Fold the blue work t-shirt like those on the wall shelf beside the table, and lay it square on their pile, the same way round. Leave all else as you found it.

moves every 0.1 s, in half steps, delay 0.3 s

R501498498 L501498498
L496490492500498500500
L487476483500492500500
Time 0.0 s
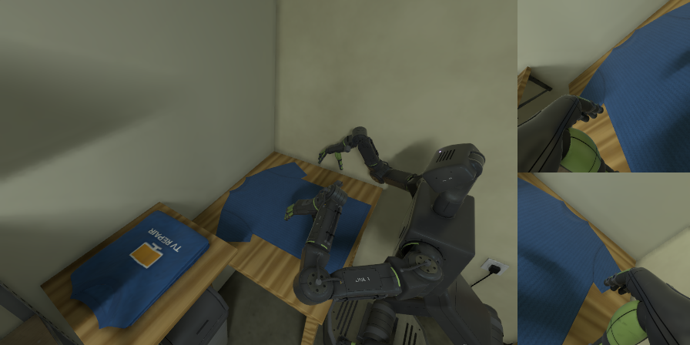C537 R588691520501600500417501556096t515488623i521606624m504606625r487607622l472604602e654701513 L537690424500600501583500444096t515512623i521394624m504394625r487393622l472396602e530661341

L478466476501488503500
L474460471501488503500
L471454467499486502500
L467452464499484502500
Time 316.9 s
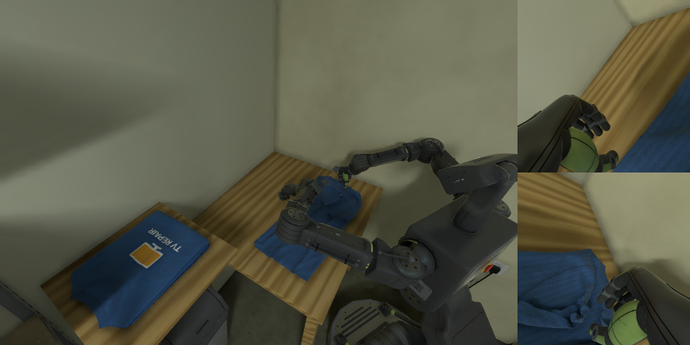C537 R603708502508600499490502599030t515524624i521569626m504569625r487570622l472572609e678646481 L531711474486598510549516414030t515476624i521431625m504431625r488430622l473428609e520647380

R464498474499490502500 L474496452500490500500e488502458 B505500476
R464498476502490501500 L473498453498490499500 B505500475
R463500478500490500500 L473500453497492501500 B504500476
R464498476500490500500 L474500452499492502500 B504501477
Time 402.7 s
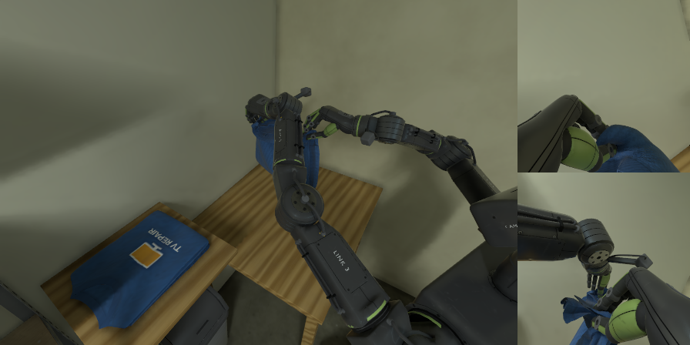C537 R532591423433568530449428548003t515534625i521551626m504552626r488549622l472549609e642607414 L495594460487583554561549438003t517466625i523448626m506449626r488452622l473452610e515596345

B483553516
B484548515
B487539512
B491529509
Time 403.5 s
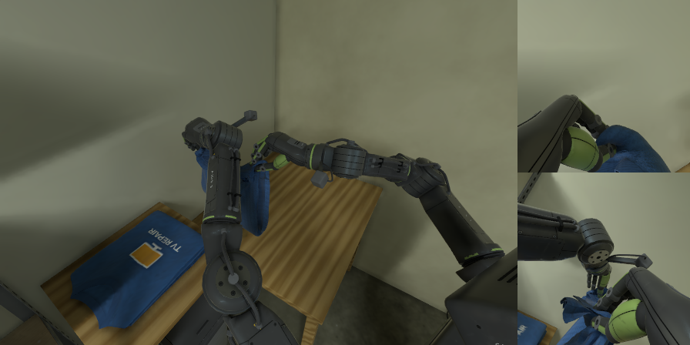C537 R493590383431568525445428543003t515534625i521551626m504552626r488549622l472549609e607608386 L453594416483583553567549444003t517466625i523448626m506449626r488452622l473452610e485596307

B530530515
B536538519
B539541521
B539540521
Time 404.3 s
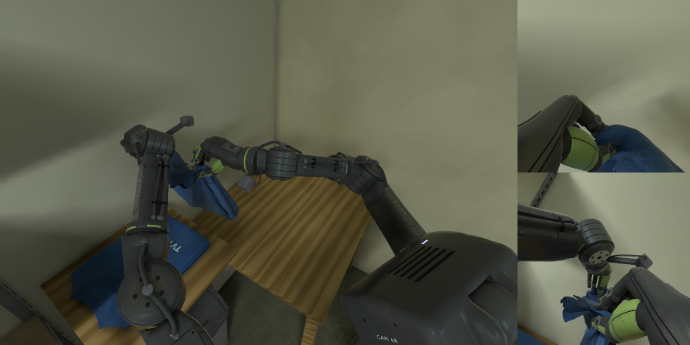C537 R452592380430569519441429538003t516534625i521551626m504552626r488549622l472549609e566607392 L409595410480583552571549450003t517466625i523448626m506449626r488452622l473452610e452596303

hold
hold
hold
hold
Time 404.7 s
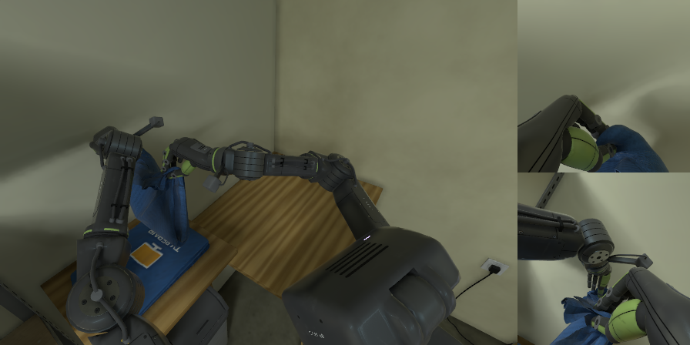C537 R439591379429568517440429537003t516534625i521551626m504552626r488549622l472549609e553607394 L395594408478583551572549451003t516466625i523448626m506449626r488452622l473452610e439595301

hold
hold
hold
hold
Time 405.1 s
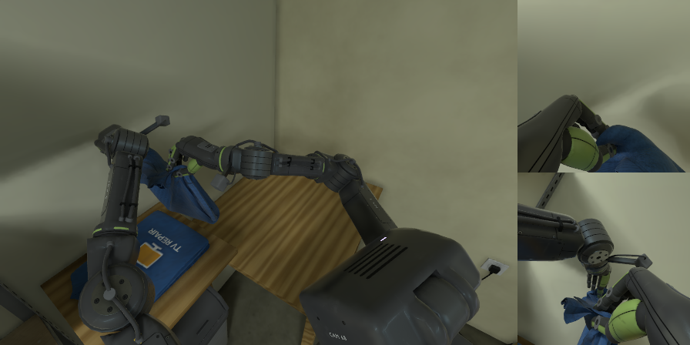C537 R442590379428568517441428537003t516534625i521551626m504552626r488549622l472549609e552607394 L398593408477583551572550451003t516466625i523448626m506449626r488452622l473452610e441596301

hold
hold
R500500500 L501500498
R498500499
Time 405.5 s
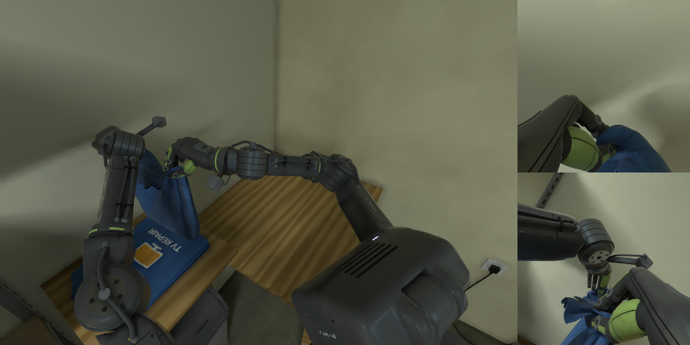C537 R440591379429568517440429537003t516534625i521551626m504552626r488549622l472549609e552607394 L397594408478583551572549451003t516466625i523448626m506449626r488452622l473452610e440596301

hold
hold
hold
hold
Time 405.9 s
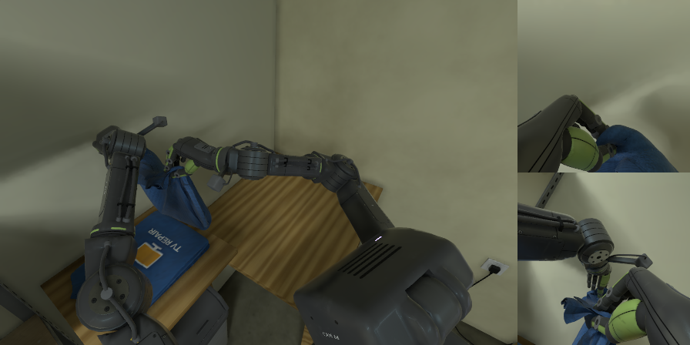C537 R441591380429568517440428537003t516534625i521551626m504552626r488549622l472549609e552608394 L397594408478583551572549451003t516466625i523448626m506449626r488452622l473452610e440596301

hold
hold
hold
hold
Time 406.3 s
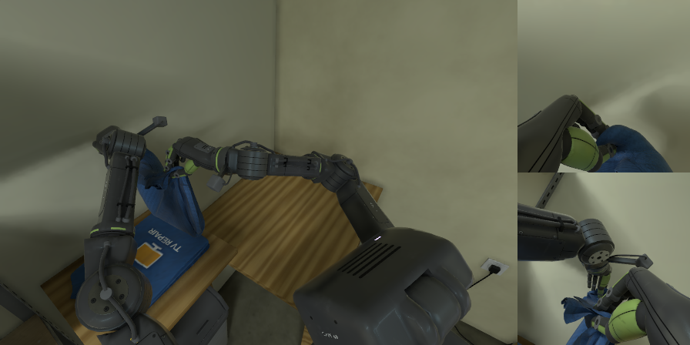C537 R441591379429568517440428537003t516534625i521551626m504552626r488549622l472549609e552607394 L397594408478583551572549451003t516466625i523448626m506449626r488452622l473452610e440596301

hold
hold
hold
hold
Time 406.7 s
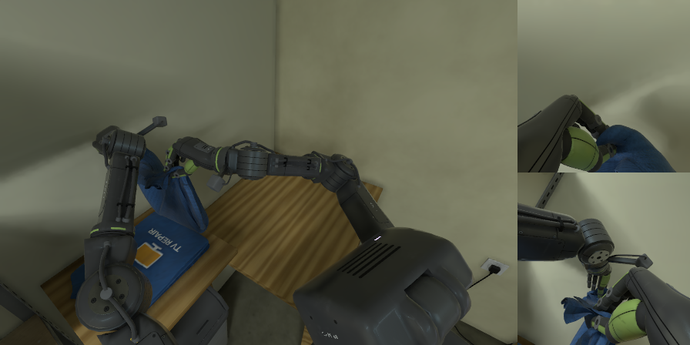C537 R441591380429568517440428537003t516534625i521551626m504552626r488549622l472549609e552607394 L397594408478583551572549451003t516466625i523448626m506449626r488452622l473452610e440596301

hold
hold
hold
hold
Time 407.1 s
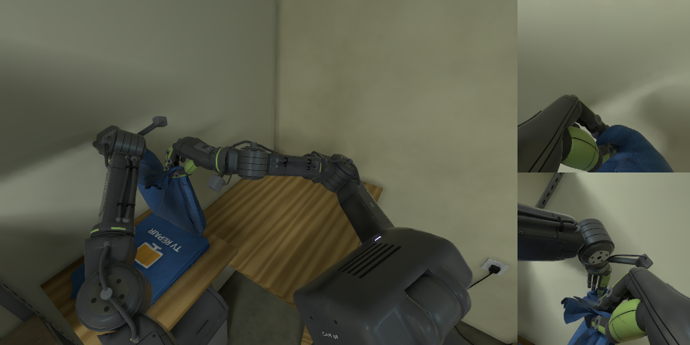C537 R441591379429568517440428537003t516534625i521551626m504552626r488549622l472549609e552607394 L397594408478583551572549451003t516466625i523448626m506449626r488452622l473452610e440596301

hold
hold
hold
hold
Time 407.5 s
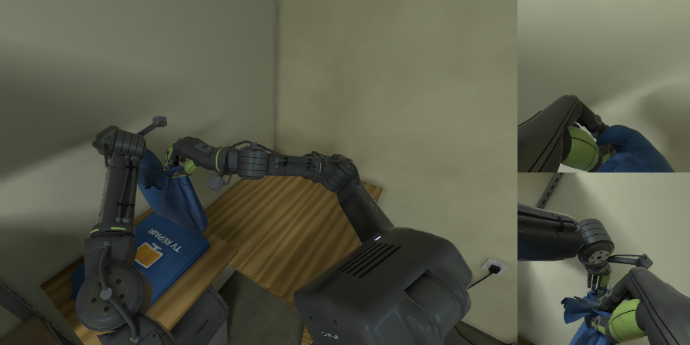C537 R441591380429568517440428537003t516534625i521551626m504552626r488549622l472549609e552607394 L397594408478583551572549451003t516466625i523448626m506449626r488452622l473452610e440596301

hold
hold
hold
hold
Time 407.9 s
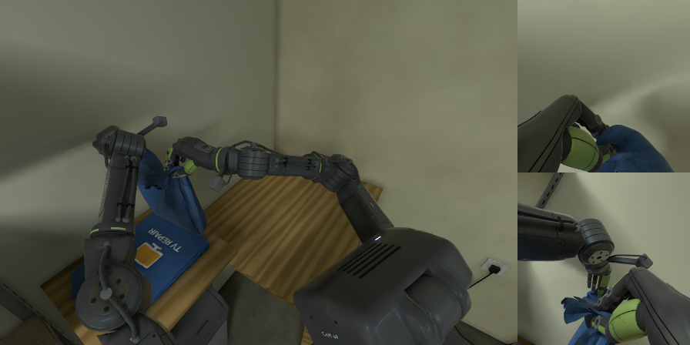C537 R441591379429568517440428537003t516534625i521551626m504552626r488549622l472549609e552607394 L397594408478583551572549451003t516466625i523448626m506449626r488452622l473452610e440596301

hold
hold
hold
hold
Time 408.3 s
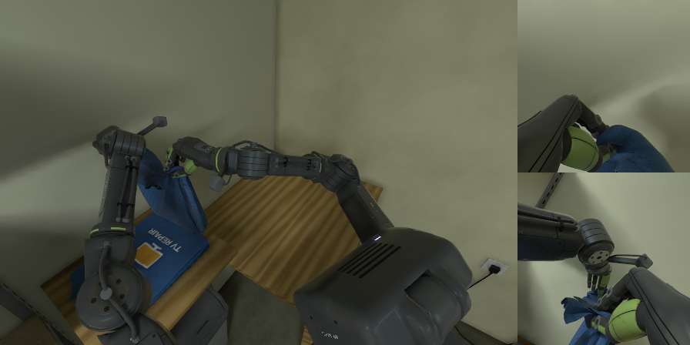C537 R441591379429568517440428537003t516534625i521551626m504552626r488549622l472549609e552607394 L397594408478583551572549451003t516466625i523448626m506449626r488452622l473452610e440596301

hold
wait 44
R504502501 L504504499
R507508504 L508508502
R509510505 L509512505498500499500
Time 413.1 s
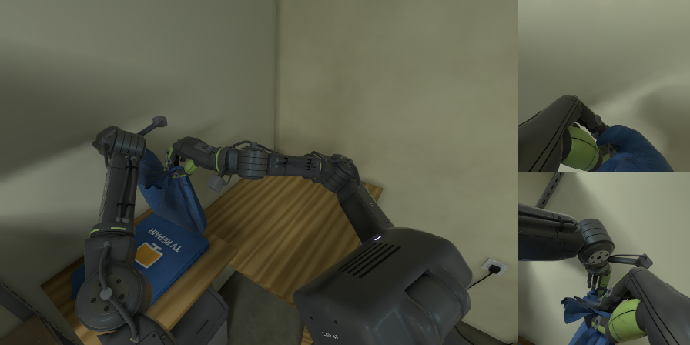C537 R441591379429568517440428537003t516534625i521551626m504552626r488549622l472549609e552607394 L397594408478583551572549451003t516466625i523448626m506449626r488452622l473452610e440596301

R508508507 L509512505
R508508507 L509512505501500498500
R506510506 L509512505501500498500
R505512504 L509512505
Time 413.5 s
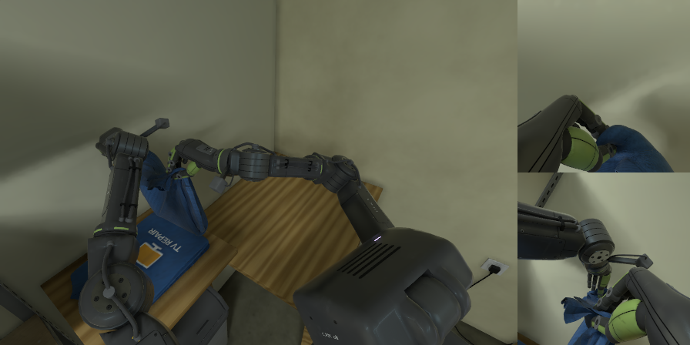C537 R441593380429568517440429537003t516534625i521551626m504552626r488549622l472549609e553609394 L398596409478583550572549451003t516466625i523448626m506449626r488452622l473452610e441597302

R507512504 L507512504498500499500
R507510504 L506514502499500497500
R505510504 L506514502499500497500
R504512501 L504512499
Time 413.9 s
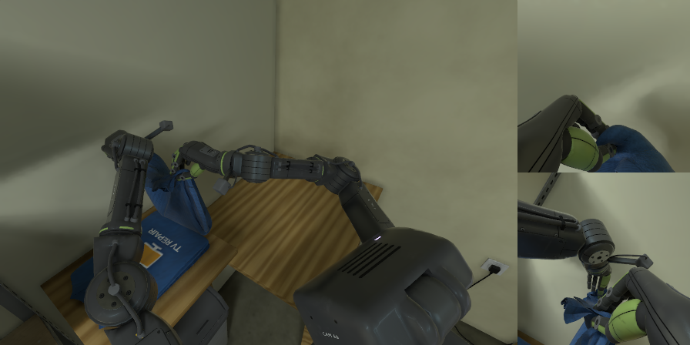C537 R443596383429568517440428536003t516534625i521551626m504552626r488549622l472549609e555611395 L399600411479584550573548451003t516466625i523448626m506449626r488452622l473452610e441598304

R503512499 L503512499498500499500
R501510496 L501512496499500497500
R501508496 L503510497499500497500
R501508496 L502510494499500497500
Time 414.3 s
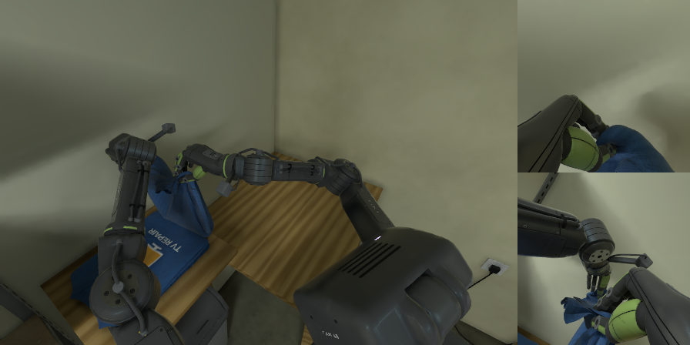C537 R444599384429568517440428537003t516534625i521551626m504552626r488549622l472549609e557613396 L400603413480585549573546450003t516466625i523448626m506449626r488452622l473452610e442599305

R501508498 L502510494499500497500
R499508497 L500510494499500497500
R499508496 L499510496499500497500
R500510494 L499512496498498499500
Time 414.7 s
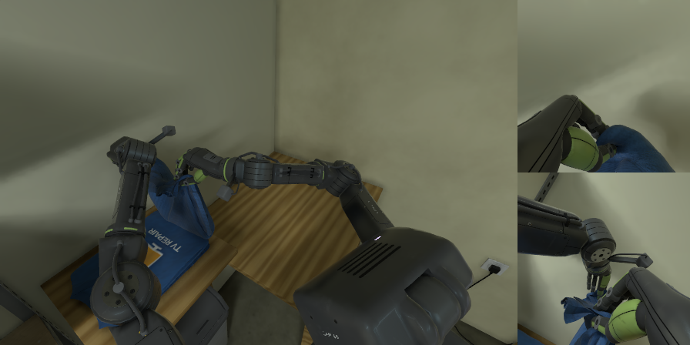C537 R443601384429568517440428537003t516534625i521551626m504552626r488549622l472549609e557615397 L400606413482586547574544449003t516466625i523448626m506449626r488452622l473452610e441600305

R500514494 L500512494496498499500
R498518493500498500500 L497516489492498498500
R494522487500496500500e499512502 L494520486489496496500
R488526479502496501500 L488522479486496498500
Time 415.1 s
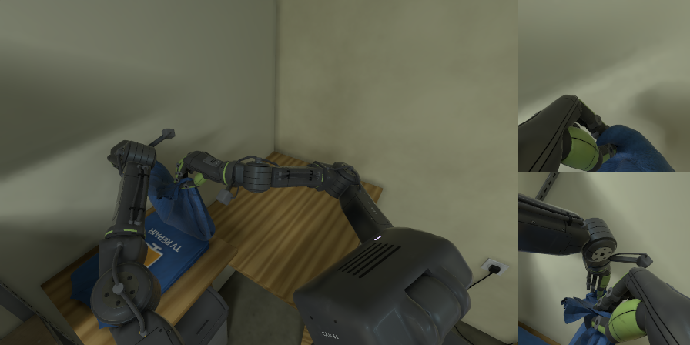C537 R443604383429568517440428537003t516534625i521551626m504552626r488549622l472549609e557617397 L399609412482587546575542449003t516467625i523449626m506449626r488452622l473452610e441602305

R484528472 L484524472488496498500
R481534467502496501500 L478528464489494496500
R478534464 L476528463487494496500
R478534464 L476526463486496498500
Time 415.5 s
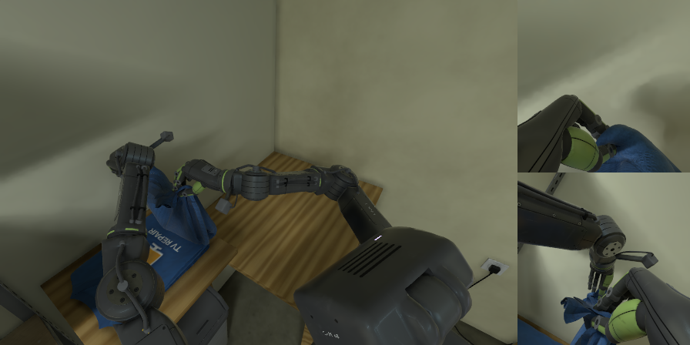C537 R441610381428568516440428535003t516534625i521551626m504552626r488549622l472549609e556619397 L397614409483591537577536448003t516467625i523449626m506449626r488452622l473452610e442602307

R479530466499496502500 L479526466488496498500
R483530469 L483524467488496498500
R484528472502498501500e479516493 L485522470488496498500
R486526472502496501500e480512491 L484522472488496498500
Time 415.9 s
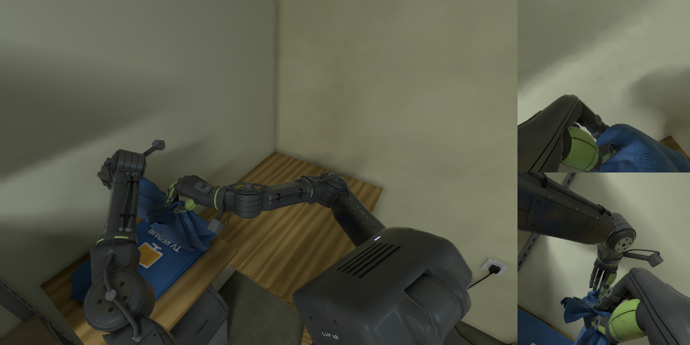C537 R436617373428567515439428533003t516534625i521551626m504552626r488549622l472549609e550624396 L392621402484595528580529448003t516467625i523449626m506449626r488452622l473452610e438604304

R485524474 L484522472488496498500
R485526474500498500500 L486522472490496499500e496502499
R485524474500498500500 L485520474489498501500
R487522475501496503500 L485516474489498501500
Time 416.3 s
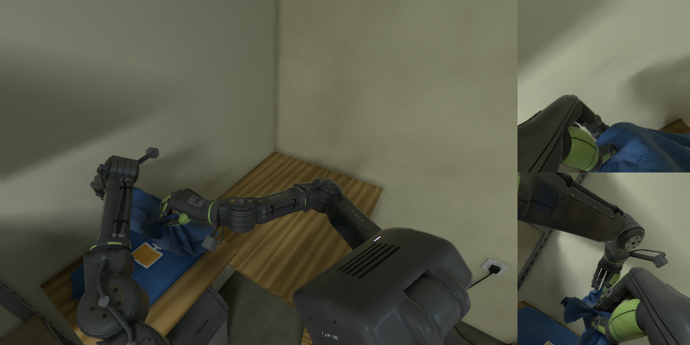C537 R432624368427567513439427531003t516534625i521551626m504552626r488549622l472549609e545628394 L387626396485597519582523448003t516467625i523449626m506449626r488452622l473452610e436605302

R489520475 L487518475490498499500
R488518477 L488516477492498499500
R488518477500498500500 L488516477492498499500
R490518478 L488514477492496499500
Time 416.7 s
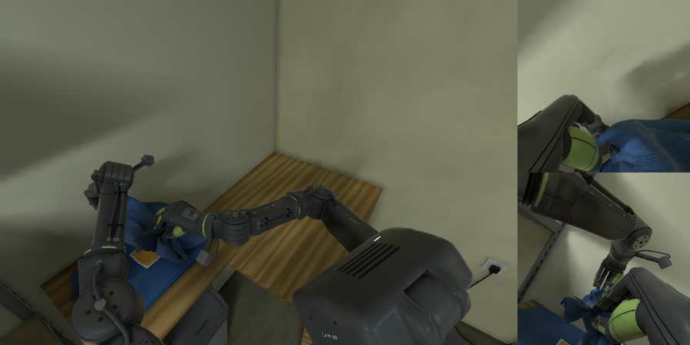C537 R428630362426566512439427529003t516534625i521551626m504552626r488549622l472549609e541633392 L383631390485598510583519448003t516467625i523449626m506449626r488452622l473452610e434606301

R491514482502498501500 L492512480494496500500
R495508488 L497506489
hold
hold
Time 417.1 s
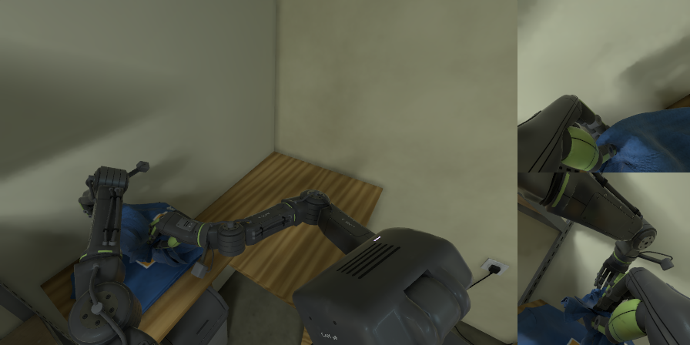C537 R425633358426566511439426529003t516534625i521551626m504552626r488549622l472549609e537636390 L380635386485599505584515449003t516467625i523449626m506449626r488452622l473452610e433607300

L505498497
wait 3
R502496501
hold
R504498501
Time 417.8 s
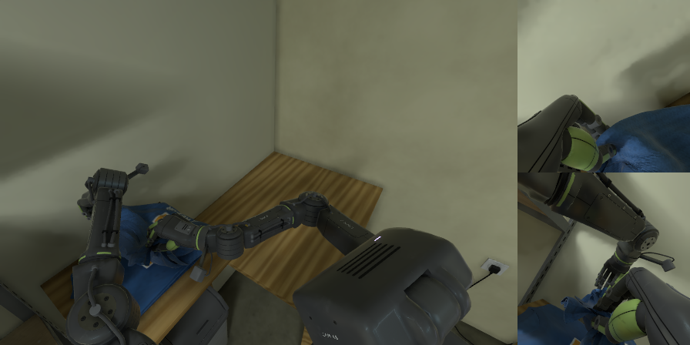C537 R424635357426566511439426528003t516534625i521551626m504552626r488549622l472549609e536638389 L379636385485599503585515449003t516467625i523449626m506449626r488452622l473452610e432608299

hold
hold
hold
hold
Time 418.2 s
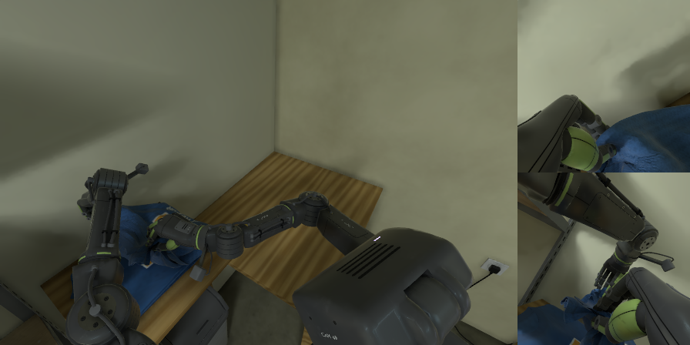C537 R424635357426566511439426528003t516534625i521551626m504552626r488549622l472549609e536637389 L379636385485599503585515449003t516467625i523449626m506449626r488452622l473452610e432608299

hold
R503496499
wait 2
R501500496 L504498495
R495506488e493504496 L496506486496500501500
R488516477500498500500e483508488 L487514475494500500500
R483522469e480516485 L481518469492498499500
R479524466499498502500e476516482 L479520466490498499500
R478526465499496502500e475518479 L480522464490498499500
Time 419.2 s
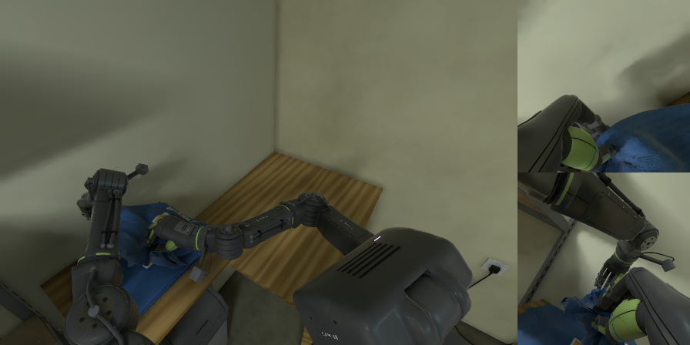C537 R424635356426566511439426528003t516534625i521551626m504552626r488549622l472549609e535638388 L379636384485599502585514449003t516467625i523449626m506449626r488452622l473452610e432608298

R480524464 L480522464489498501500
R480524464502498501500 L479520466489498501500
R481524467502496501500 L481520467487498500500
R483522469 L483520469487498500500
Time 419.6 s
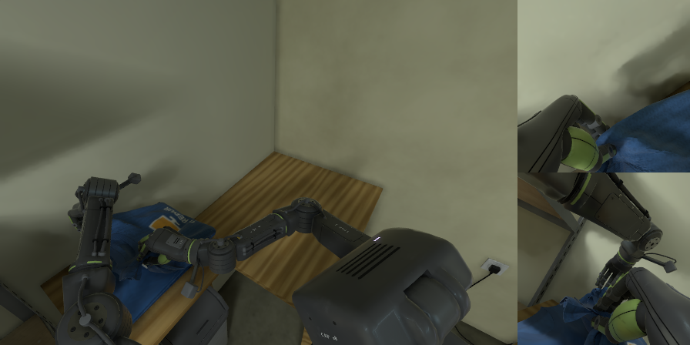C537 R419641350425566509438426527003t516534625i521551626m504552626r488549622l472549609e530641384 L374641377486599495585510449003t516467625i523449626m506449626r488452622l473452610e429610296

R484520472501498503500 L484520472489498501500
R486518472501498503500 L485516474491498501500
R487516475e485508482 L487514475493500502500
R488514477500498500500e485498487 L489514475494500500500
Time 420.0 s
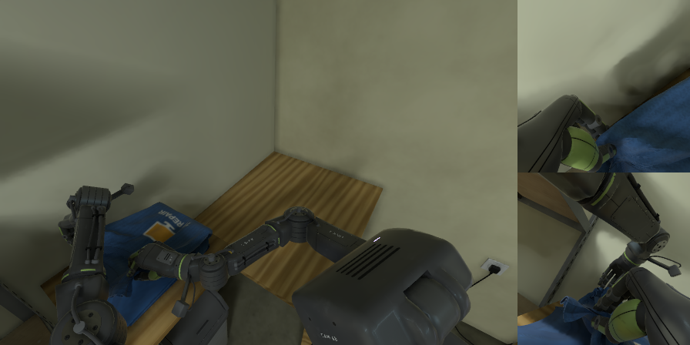C537 R413647342425566508438426525002t516534625i521551626m504552626r488549622l472549609e525645379 L368647370486598486586505450003t516467625i523449626m506449626r488452622l473452610e427612294

R490510480e487492489 L492512479494498500500
R493508483499498502500e490490493 L493510483495498503500
R494506487499498502500e492492493 L496506486495500503500
R497506491e494498494 L497506489496500501500
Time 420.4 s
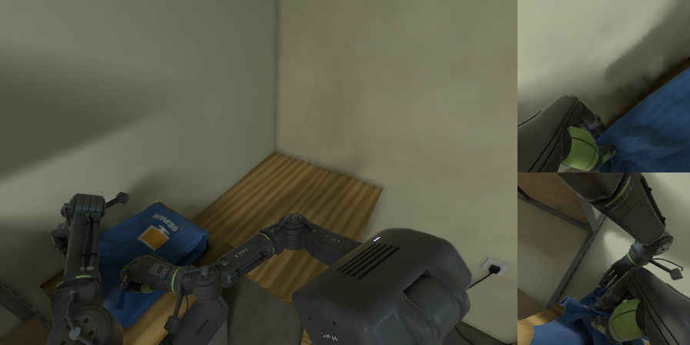C537 R410651337424565508438425524002t516534625i521551626m504552626r488549622l472549609e521647375 L364651364485597480587503450003t516467625i523449626m506449626r488452622l473452610e426614292

R499504491502498501500 L499504491496500501500
hold
hold
hold
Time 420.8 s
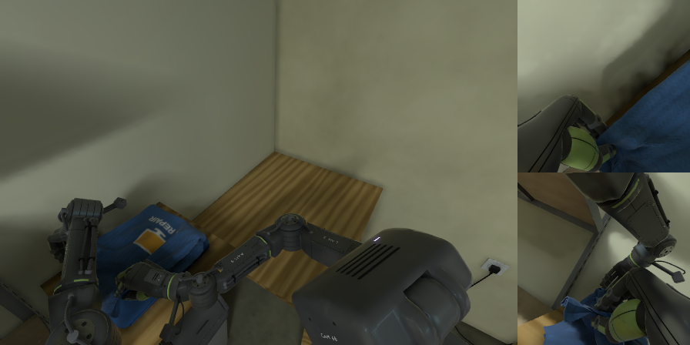C537 R408653334424564507438425523002t516534625i521551626m504552626r488548622l472549609e519646373 L362653361484596477587502451003t516467625i523449626m506449626r488452622l473452610e425615291

hold
R503498499
L506496500
hold
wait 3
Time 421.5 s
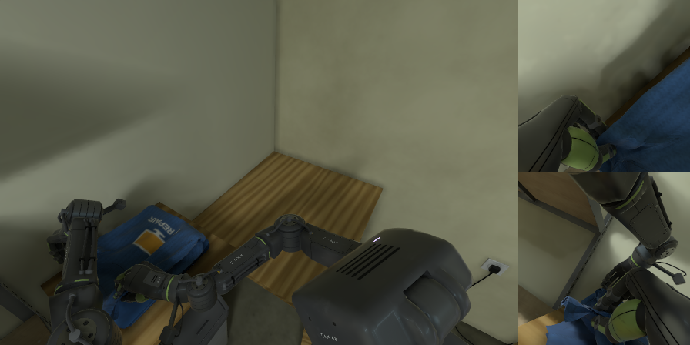C537 R407654333424564507438425522002t516534625i521551626m504552626r488548622l472549609e519646373 L362654361484596475587501451003t516467625i523449626m506449626r488452622l473452610e425615292

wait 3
R504502499499502497500 L505504497
R505508497 L505510497499500497500
R505512497501504496500 L507514498
R505516497501506496500 L509516499499500497500
R505518497502506494500 L508520496497500497500
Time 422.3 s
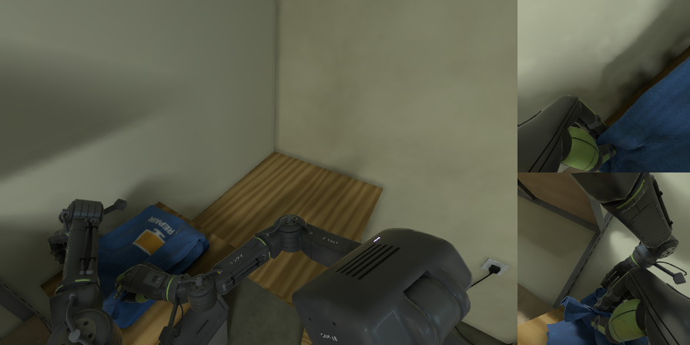C537 R407654333425565507438425523002t516534625i521551626m504552626r488548622l472549609e519646373 L362654361485596475587501451002t516467625i523449626m506449626r488452622l473452610e425615292

R507520498502506494500 L508520496
R506518500500506494500 L507518498499500497500
R505516497499504496500 L505518497
R504512499501502498500e497500497 L507516498499500497500
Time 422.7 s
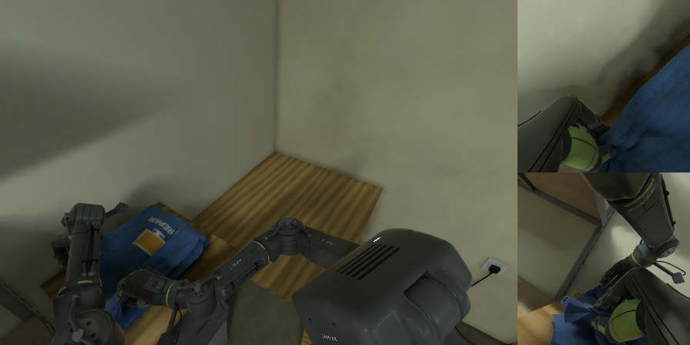C537 R408659333427568511436427525002t516534625i521551626m504552626r488548622l472549609e518648371 L363659361487595473587498451002t516467625i523449626m506449626r488452622l473452610e425617292

R502512501 L505514497
R502508501 L503512497e503500509
R503506499 L503512497e502502507
hold
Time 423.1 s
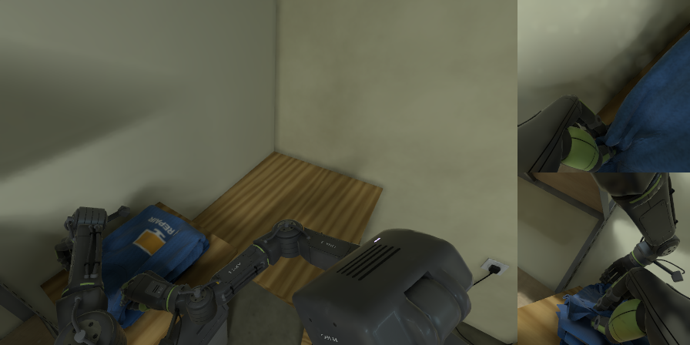C537 R408662333429570513435429526002t516534625i521551626m504552626r488549622l472549609e517649370 L363662360488596473587497451003t516467625i523449626m506449626r488452622l473452610e425619293

R502504501
hold
hold
hold
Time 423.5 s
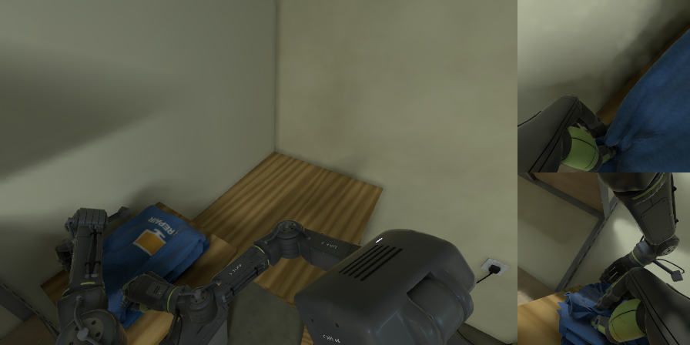C537 R408663333429570513435429526002t516534625i521551626m504552626r488549622l472549609e517649370 L363663360488596473587497451003t516467625i523449626m506449626r488452622l473452610e425619293

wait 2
R500496500i497480491r500499500 L503502499t503467486i496519491m499510495r500500499l500499500
R499490502t501523491i499489495m500497496r499504500l499505501 L500494500499500502500t501477492i498508497m499503497r499495500l499494500
R499488502t500506497i499504499m500508499r499512500l499513501 L499492502501500504500t500494497i499495499m499492499r499488500l498487500
R499490502t499495499i499513499m500513500r500516500l500516501 L499492502503500505500t500505500i499486500m500484501r500484501l499483500
R502490501t499492500i498509499m500512500r501513500l501511500 L497492501503500505500t500508500i499486499m500489499r501489500l500488500
R502490501t499490500i499512499l501505499 L497492501503500505500t500510500i498487498m500491499r501492499l501493500
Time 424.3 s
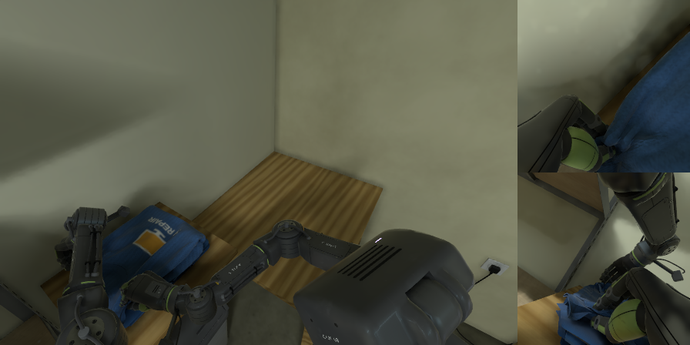C537 R408663333430570513435429526003t516535625i523552626m504553626r487551622l471552610e517649370 L363662361488596473587497451003t515466625i522448626m504447626r487450622l472448610e426619293

R504492499t499496500i500506500m500503499l501504499 L499494502503500505500t500506500i499495499m500497499r500496499l501496500
R507494498i500503500m500500499 L499494504503500505500t500501500i500499500m500499500
R513496494i500499501m500499500 L497496503503500505500i501502501
R518498491 L496496505504500506500t500493499i500499500r500502500l500502500
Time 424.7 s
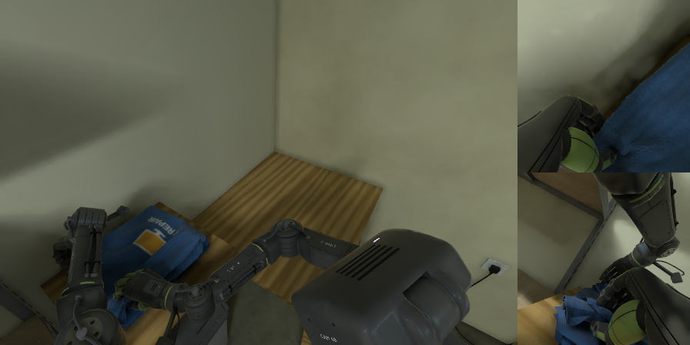C537 R407661333430570513434429526023t515528624i521565625m504566626r488566622l472565610e517648370 L361661362485596475587501451025t515473624i521433625m504433625r488435622l472434610e425618293

R521498488i500499500 L496498505506500506500t501487497i500503499m500503499r500503500
R523498487 L494498504507500504500t501485497i500504499m500504499l500503500
R526498485e503500503 L492496504508500502500t500504501i500501500m500500501r500498500l500498499
R526500483e503500503 L494494504510500503500t499510502i500499501m500498501
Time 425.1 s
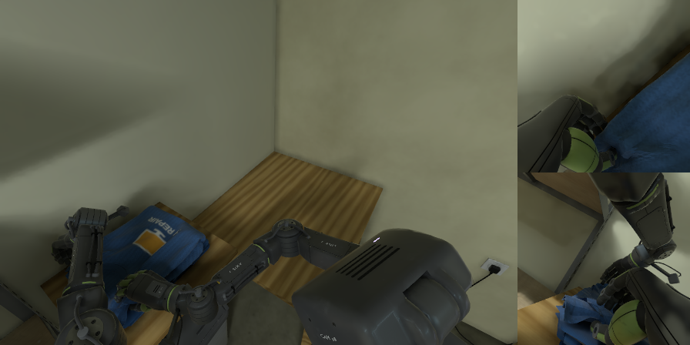C537 R409661332429570513435429526023t515528624i521566626m504566625r488566622l473568609e517648371 L360661363482596477587505451024t515473624i521433625m504433625r487434621l472432610e426619293

R528500484e503502503 L495494503507500504500t499513503l500497500
R528498484 L497492501506500502500t500505501
R528494486 L499486502506500502500t500501500
R527492488 L504482501503500503500
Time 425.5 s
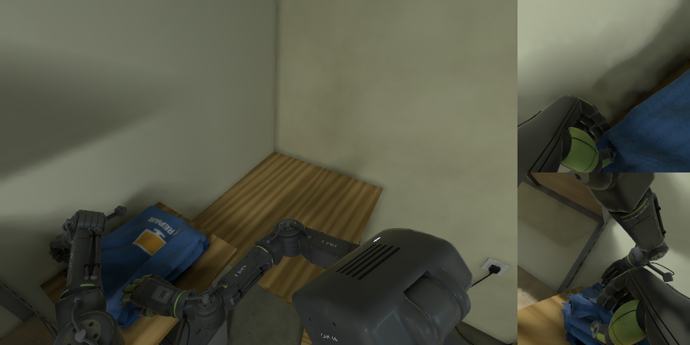C537 R415661328429570513435429526023t515528624i521565625m504565625r488566622l473568609e518649371 L357661365479596484587511451021t515470624i521434625m504434626r488434621l472432609e425619292

R525486489 L506476500
R522482490 L509474499
R514488494 L509482499
hold
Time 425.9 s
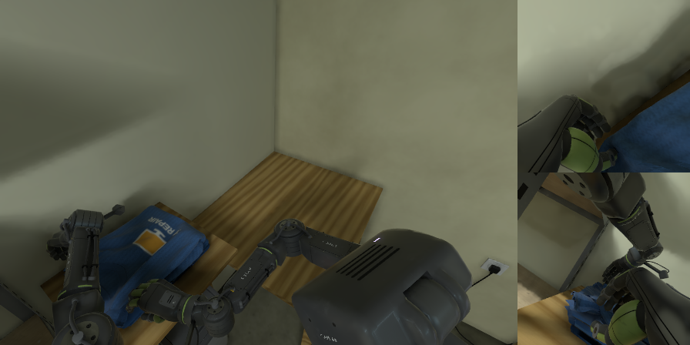C537 R420660325429570513435429526023t515528624i521565625m504565625r488566622l473568609e519650372 L356658365477596486586513451024t515473624i521434625m504434625r488433621l472431609e425619292

L503496497
hold
hold
R504496499
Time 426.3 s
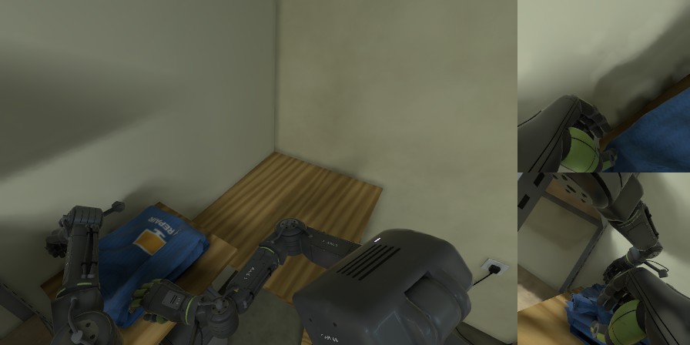C537 R422659324429570513435429526023t515528624i521565625m504565625r488566622l473568609e519649372 L357656365477596486586513451024t515473624i521434625m504434625r488433621l472431609e425617292

hold
R504496499
R504496499
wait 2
R504498499 L515476505503502497500
